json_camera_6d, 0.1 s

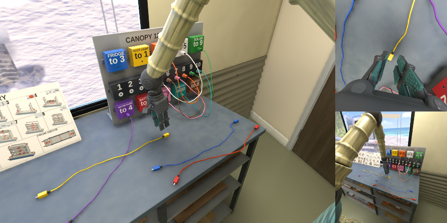R -28 54 814, 14 77 63, -63 -42 65, 26. Camera 1439, -3 -84 -55
{"arm": {"position": [-0.028, 0.054, 0.814], "rotation": [-0.765, 0.485, -0.424, -0.629, -0.420, 0.655], "gripper": 0.026}}

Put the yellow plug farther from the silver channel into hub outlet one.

{"arm": {"position": [-0.027, 0.080, 0.831], "rotation": [-0.840, 0.428, -0.334, -0.522, -0.464, 0.716], "gripper": 0.026}}
